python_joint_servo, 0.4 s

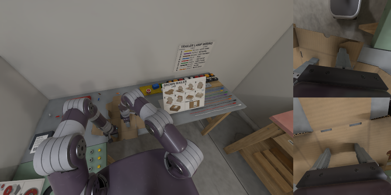R joints -24 67 10 74 0 28 -59, 485 6 15, 0 0 -100, -99 11 0, 76. L joints -6 37 48 86 52 13 -52, 387 116 22, -1 -18 -98, 11 98 -18, 0. Torso joints 836. Base. Camera 14 -22 849, 63 -19 -76, -29 -96 0
right.servo_j([-0.428, 1.175, 0.181, 1.294, 0.004, 0.490, -1.038])
right.gripper.move(0.076)
left.servo_j([-0.100, 0.650, 0.835, 1.507, 0.904, 0.228, -0.904])
left.gripper.move(0.000)
torso.move(0.836)
base.move(0.000, 0.000, 0.000)

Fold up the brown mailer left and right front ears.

right.servo_j([-0.427, 1.193, 0.182, 1.282, 0.002, 0.482, -1.038])
left.servo_j([-0.058, 0.644, 0.587, 1.757, 0.640, 0.189, -0.687])
torso.move(0.835)
